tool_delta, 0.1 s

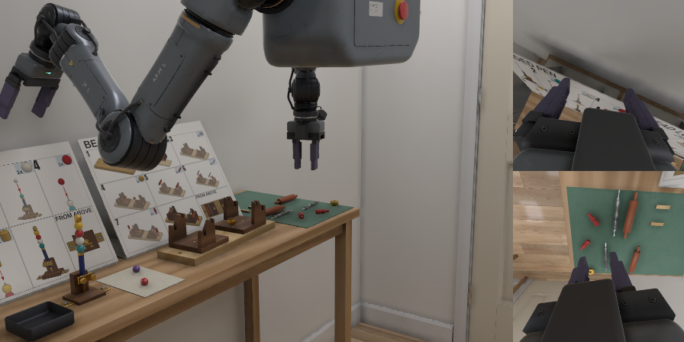R 131 323 1665, 0 100 -1, -91 0 41, 38. L -506 120 1300, -51 85 13, 38 8 92, 94. Base. Camera 464, 0 20 98, 100 2 0

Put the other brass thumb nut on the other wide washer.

R467486506500499481500 L500500500500500500500 B500500500
